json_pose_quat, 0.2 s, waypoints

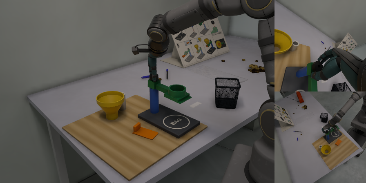R 499 -211 173, -1 1 -100, 55 -83 -2, 41, tips 13 13 105, 18 65 105, 3 66 105. Base. Camera 84 578 532, 47 -77 -43, -86 -51 -5
{"arm": {"position": [0.499, -0.211, 0.173], "rotation": [0.008, -0.958, -0.287, 0.005], "gripper": 0.041, "thumb": [0.013, 0.013, 0.105], "index": [0.018, 0.065, 0.105], "middle": [0.003, 0.066, 0.105]}, "base": [0.000, 0.000, 0.000]}

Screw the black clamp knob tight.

{"arm": {"position": [0.499, -0.211, 0.174], "rotation": [0.002, -0.839, -0.545, 0.002], "gripper": 0.040, "thumb": [0.013, 0.012, 0.105]}}
